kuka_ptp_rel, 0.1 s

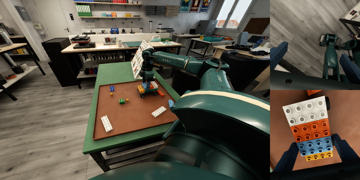R joints 88 80 -85 94 -89 93 -47, 419 -479 937, 0 1 -100, -87 49 0, 72. L joints 133 89 -108 137 109 -106 50, 272 331 1023, 1 0 -100, 1 -100 0, 110. Torso joints 354. Base. Head -44 37. Camera 92 -61 1296, 57 -55 -61, -69 -72 0

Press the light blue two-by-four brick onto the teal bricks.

R: PTP_REL {A1 -0.08, A2 -0.06, A3 -0.05, A4 -0.20, A5 0.01, A6 -0.11, A7 -0.14}
R: GRIP(74.3)
L: PTP_REL {A1 -0.05, A2 -0.20, A3 -0.05, A4 -0.02, A5 0.00, A6 0.11, A7 0.13}
